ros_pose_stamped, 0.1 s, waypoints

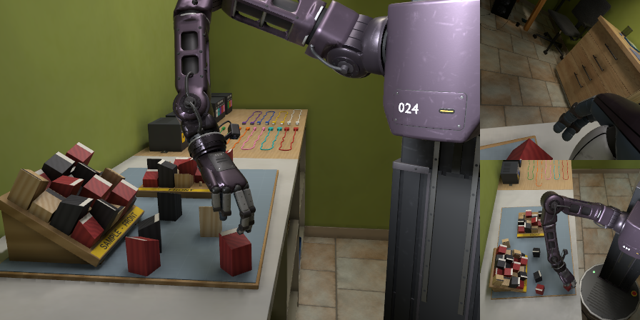R 363 -219 102, -1 0 -100, 24 97 0, 51, tips 13 7 104, 20 71 105, 6 71 105, -8 33 56, -18 33 50. Base. Camera 877 276 393, -71 -66 -25, -67 74 -2
pose: {position: {x: 0.3634, y: -0.2185, z: 0.1017}, orientation: {x: -0.123, y: -0.992, z: 0.000, w: 0.003}}
gripper: {position: 0.0513}
thumb: {thumb_x: 0.0127, thumb_y: 0.0073, thumb_z: 0.1044}
index: {index_x: 0.0197, index_y: 0.0714, index_z: 0.1054}
middle: {middle_x: 0.0056, middle_y: 0.0710, middle_z: 0.1049}
ring: {ring_x: -0.0081, ring_y: 0.0334, ring_z: 0.0555}
little: {little_x: -0.0177, little_y: 0.0328, little_z: 0.0502}
base: {forward: 0.0000, left: 0.0000, turn_left: 0.000}

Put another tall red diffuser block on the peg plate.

pose: {position: {x: 0.3615, y: -0.2181, z: 0.0770}, orientation: {x: -0.125, y: -0.992, z: 0.000, w: 0.004}}
gripper: {position: 0.0486}
thumb: {thumb_x: 0.0127, thumb_y: 0.0099, thumb_z: 0.1044}
index: {index_x: 0.0197, index_y: 0.0688, index_z: 0.1054}
middle: {middle_x: 0.0056, middle_y: 0.0685, middle_z: 0.1049}
ring: {ring_x: -0.0081, ring_y: 0.0335, ring_z: 0.0557}
little: {little_x: -0.0178, little_y: 0.0332, little_z: 0.0495}
base: {forward: 0.0006, left: 0.0001, turn_left: -0.001}
